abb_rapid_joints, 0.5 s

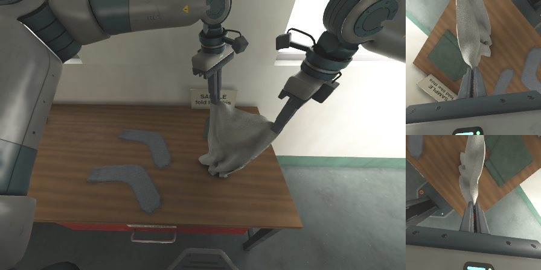R joints 104 47 -73 130 -71 100 43, 452 -197 1150, 11 7 -99, 68 -73 2, 4. L joints 111 16 -90 95 -76 87 -48, 587 -25 1149, 11 -9 -99, -78 61 -14, 4. Torso joints 714. Base. Head 2 46. Camera 136 2 1439, 69 3 -72, 4 -100 0
T_ROB_R: MoveAbsJ [103.7,47.5,-72.7,129.8,-71.1,100.0,42.7], vmax, fine, tool0;
T_ROB_R: g_MoveTo 4.4;
T_ROB_L: MoveAbsJ [110.6,15.7,-90.2,95.2,-75.5,87.2,-47.8], vmax, fine, tool0;
T_ROB_L: g_MoveTo 4.4;
Set_torso [713.5];
Set_base [0.0,0.0,0.0];
Set_head [2.0,46.0];

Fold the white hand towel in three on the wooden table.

T_ROB_R: MoveAbsJ [112.9,46.6,-73.6,120.5,-70.8,102.5,18.0], vmax, fine, tool0;
T_ROB_R: g_MoveTo 0.0;
T_ROB_L: MoveAbsJ [118.9,19.9,-87.8,99.6,-72.8,89.7,-32.7], vmax, fine, tool0;
T_ROB_L: g_MoveTo 0.0;
Set_head [2.2,46.0];
